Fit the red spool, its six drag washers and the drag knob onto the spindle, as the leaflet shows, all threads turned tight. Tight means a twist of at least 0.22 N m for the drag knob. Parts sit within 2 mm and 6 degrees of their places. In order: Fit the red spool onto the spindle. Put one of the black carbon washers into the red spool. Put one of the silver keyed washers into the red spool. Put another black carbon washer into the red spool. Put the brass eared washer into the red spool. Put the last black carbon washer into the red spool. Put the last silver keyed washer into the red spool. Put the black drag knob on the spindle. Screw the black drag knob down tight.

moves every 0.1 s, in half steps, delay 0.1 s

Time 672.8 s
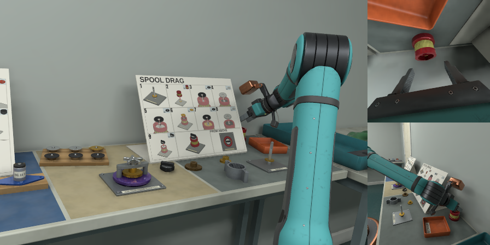C513 R570573606443563553432500427076

R488534513
R488544511
R493542506
R496536501
R498522498
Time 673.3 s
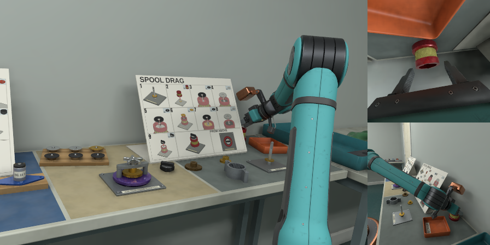C513 R569580609443563553432500427076

hold
hold
hold
hold
R500498498500500500460
R500498498500500500460
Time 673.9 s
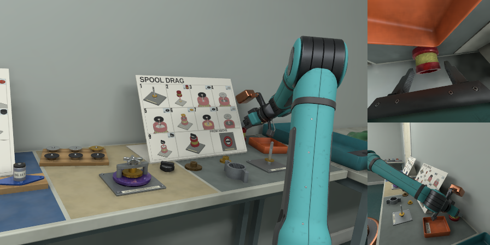C513 R568583609443563553432500427076

R499496496500500500460
R499496496500500500490
R499488496500500500490
R500474498500500500490
R499448496502502500500
R499422494504504501500
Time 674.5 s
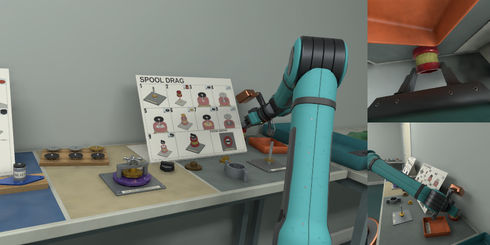C513 R569582609443563553432499427057

R502394479505512503500
R505370462505524505500
R510366441507540505500
R515378421507554505500
R518404410507562503500
